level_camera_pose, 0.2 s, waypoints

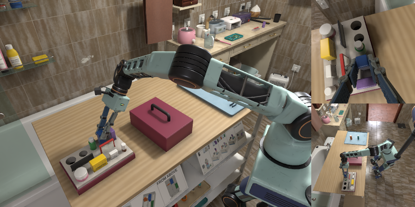R -237 612 631, -43 82 -38, -65 1 76, 25. Base. Camera 706, -2 60 80, 100 3 0
R441653408457582462435501576025 B500500500

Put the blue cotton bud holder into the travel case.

R441654408457582462435501576017
